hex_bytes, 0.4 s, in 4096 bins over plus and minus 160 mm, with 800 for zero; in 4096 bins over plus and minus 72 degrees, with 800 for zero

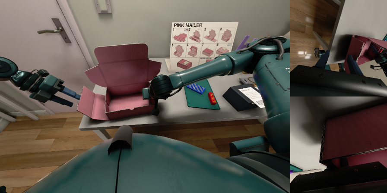R 32 395 343, -11 84 53, -98 0 -20, 10. L -318 340 268, 53 84 9, 83 -54 15, 55. Base. Head -10 49. Camera 419, 0 76 65, 100 0 0

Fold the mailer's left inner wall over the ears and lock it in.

800800800800800800EB47FC83E8627F67FC8017EE800800800800800
